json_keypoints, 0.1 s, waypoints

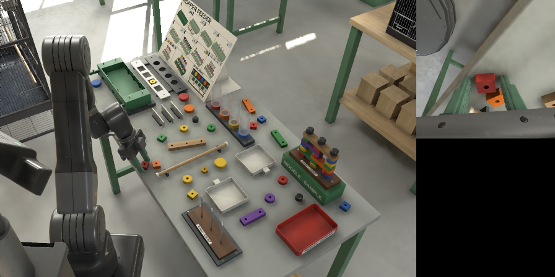R 468 -84 16, -9 -33 -94, 97 -24 0, 43. Base. Camera -506 -338 1143, 70 2 -71, 4 -100 1
{"arm": {"points": [477.9, -44.0, 128.7, 436.9, -76.5, 16.2, 498.4, -91.8, 16.0]}, "base": [0.0, 0.0, 0.000]}

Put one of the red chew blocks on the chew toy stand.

{"arm": {"points": [478.3, -44.1, 129.2, 458.1, -81.6, 16.6, 477.5, -86.7, 16.6]}}
